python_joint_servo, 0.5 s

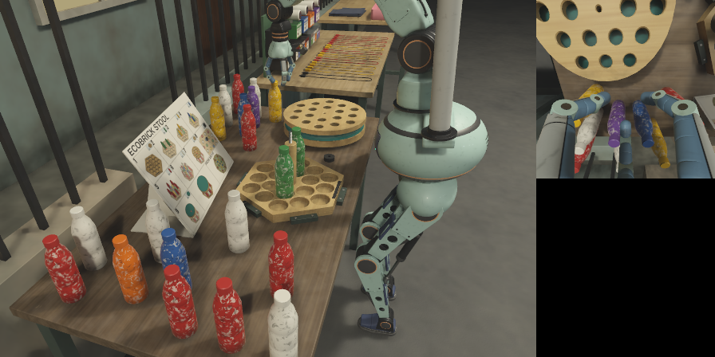R joints 18 28 100 3 46 -79, 472 -153 226, -1 0 -100, 50 86 0, 49, tips 0 -33 147, 28 16 146, -28 16 146. Torso joints 298. Base. Camera 12 1261 724, 30 -79 -54, -94 -33 -4
arm.servo_j([0.309, 0.496, 1.750, 0.044, 0.799, -1.383])
arm.gripper.move(0.049)
arm.move_thumb(0.000, -0.033, 0.147)
arm.move_index(0.028, 0.016, 0.146)
arm.move_middle(-0.028, 0.016, 0.146)
torso.move(0.298)
base.move(0.000, 0.000, 0.000)

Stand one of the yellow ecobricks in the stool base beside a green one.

arm.servo_j([0.440, 0.708, 1.380, 0.049, 0.955, -1.511])
arm.gripper.move(0.050)
arm.move_index(0.029, 0.017, 0.146)
arm.move_middle(-0.028, 0.016, 0.147)
